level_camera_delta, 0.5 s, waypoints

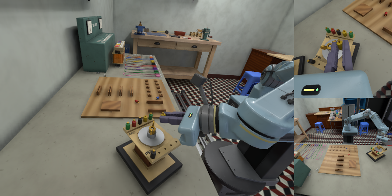R 74 230 300, -84 34 43, 45 1 89, 10. Base. Camera 377, 5 51 86, 100 -9 0

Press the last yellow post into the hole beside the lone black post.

R488509424513469538490 B500500500
